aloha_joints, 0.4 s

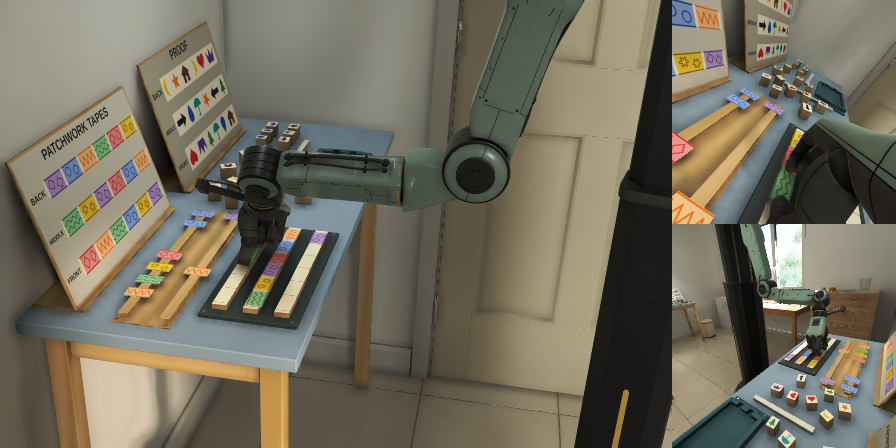R joints -16 6 82 -38 -81 96, 578 10 817, 16 4 -99, 29 -96 1, 20, tips 22 29 129, 23 83 131, 8 52 84, -13 50 75. Torso joints 772. Base. Camera -183 1212 1565, 40 -81 -43, -89 -45 3
[-0.271, 0.113, 1.431, -0.659, -1.407, 1.669, 0.18, 0.022, 0.029, 0.129, 0.023, 0.083, 0.131, 0.008, 0.052, 0.084, -0.013, 0.050, 0.075, 0.772, 0.000, 0.000, 0.000]

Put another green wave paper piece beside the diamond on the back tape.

[-0.271, 0.115, 1.423, -0.658, -1.403, 1.671, 0.16, 0.022, 0.029, 0.129, 0.023, 0.081, 0.130, 0.008, 0.052, 0.084, -0.013, 0.049, 0.075, 0.772, 0.000, 0.000, 0.000]
